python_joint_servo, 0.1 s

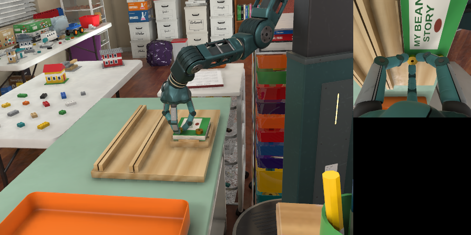R joints -111 29 61 -39 -82 -101, -30 468 844, -1 0 -100, -82 -57 1, 19, tips 0 -18 151, 16 9 151, -15 9 152. Torso joints 755. Base. Camera -1093 686 1340, 90 -18 -39, -23 -97 -8
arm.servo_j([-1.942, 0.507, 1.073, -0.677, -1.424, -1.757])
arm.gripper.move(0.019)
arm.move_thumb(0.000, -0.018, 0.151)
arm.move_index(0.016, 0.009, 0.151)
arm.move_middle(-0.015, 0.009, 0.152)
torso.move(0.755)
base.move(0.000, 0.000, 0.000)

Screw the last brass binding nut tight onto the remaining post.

arm.servo_j([-1.943, 0.677, 0.758, -0.669, -1.632, -1.288])
arm.gripper.move(0.005)
arm.move_thumb(0.000, -0.012, 0.148)
arm.move_index(0.007, 0.004, 0.147)
arm.move_middle(-0.006, 0.004, 0.147)
